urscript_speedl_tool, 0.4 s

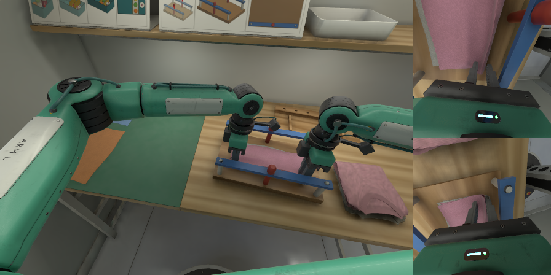R 293 464 291, -4 99 -15, -25 -16 -95, 20. L 91 465 346, -4 98 -17, -25 -18 -95, 20. Base. Head -6 46. Camera 514, 0 72 69, 100 0 0

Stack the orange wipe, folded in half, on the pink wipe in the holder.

speedl(in_tool([0.000, -0.001, -0.027, 0.00, 0.00, 0.00]), a=5) # right
rq_move(208) # right
speedl(in_tool([0.002, 0.000, -0.031, 0.00, 0.00, 0.00]), a=5) # left
rq_move(208) # left
set_base([0.000, 0.000, 0.000])
set_head([0.00, 0.00])
